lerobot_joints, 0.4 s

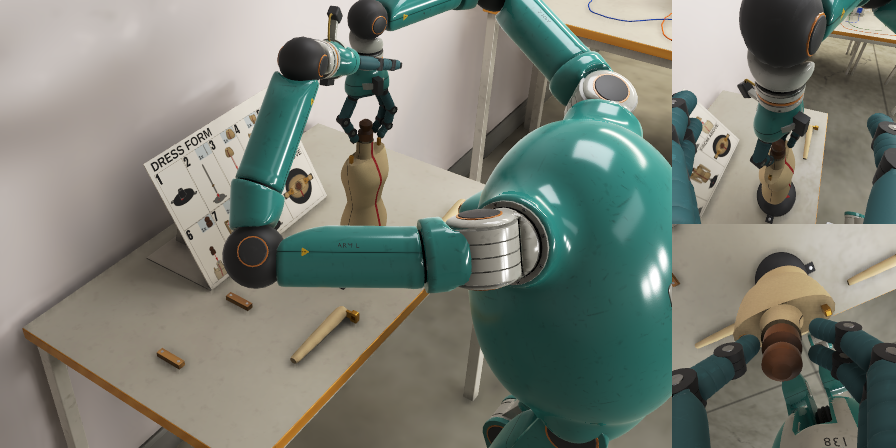R joints 123 54 -84 100 -67 89 5, 452 -79 1060, 0 -1 -100, -41 -91 1, 37, tips 0 -27 145, 12 27 147, -12 27 147. L joints 86 57 -21 115 -76 63 -88, 432 0 1256, 19 -90 -39, -98 -21 0, 126, tips 0 75 145, 12 -74 147, -12 -74 147. Torso joints 449. Base. Camera -303 1136 1915, 45 -66 -60, -83 -56 0
{"right_j1.pos": 123.5, "right_j2.pos": 53.9, "right_j3.pos": -83.5, "right_j4.pos": 99.9, "right_j5.pos": -67.4, "right_j6.pos": 89.0, "right_j7.pos": 5.4, "right_grip.pos": 30, "right_thumb_x.pos": 0.0, "right_thumb_y.pos": -27.5, "right_thumb_z.pos": 145.1, "right_index_x.pos": 11.5, "right_index_y.pos": 27.1, "right_index_z.pos": 146.7, "right_middle_x.pos": -11.5, "right_middle_y.pos": 27.0, "right_middle_z.pos": 146.8, "left_j1.pos": 86.4, "left_j2.pos": 57.3, "left_j3.pos": -21.3, "left_j4.pos": 115.2, "left_j5.pos": -76.0, "left_j6.pos": 63.3, "left_j7.pos": -88.1, "left_grip.pos": 100, "left_thumb_x.pos": 0.0, "left_thumb_y.pos": 75.4, "left_thumb_z.pos": 145.3, "left_index_x.pos": 11.5, "left_index_y.pos": -74.0, "left_index_z.pos": 147.0, "left_middle_x.pos": -11.5, "left_middle_y.pos": -73.9, "left_middle_z.pos": 147.0, "t1.pos": 448.5, "forward.pos": 0.0, "left.pos": 0.0, "turn_left.pos": 0.0}

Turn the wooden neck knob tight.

{"right_j1.pos": 119.9, "right_j2.pos": 53.3, "right_j3.pos": -78.4, "right_j4.pos": 99.7, "right_j5.pos": -69.9, "right_j6.pos": 92.4, "right_j7.pos": -43.4, "right_grip.pos": 29, "right_thumb_x.pos": 0.0, "right_thumb_y.pos": -28.4, "right_thumb_z.pos": 145.1, "right_index_x.pos": 11.5, "right_index_y.pos": 27.2, "right_index_z.pos": 146.8, "right_middle_x.pos": -11.5, "right_middle_y.pos": 26.7, "right_middle_z.pos": 147.1, "left_j1.pos": 86.4, "left_j2.pos": 57.4, "left_j3.pos": -21.2, "left_j4.pos": 115.2, "left_j5.pos": -75.9, "left_j6.pos": 63.3, "left_j7.pos": -88.1, "left_grip.pos": 100, "left_thumb_x.pos": 0.0, "left_thumb_y.pos": 75.6, "left_thumb_z.pos": 145.2, "left_index_x.pos": 11.5, "left_index_y.pos": -73.9, "left_index_z.pos": 147.1, "left_middle_x.pos": -11.5, "left_middle_y.pos": -73.8, "left_middle_z.pos": 147.1, "t1.pos": 448.5, "forward.pos": 0.0, "left.pos": 0.0, "turn_left.pos": 0.0}
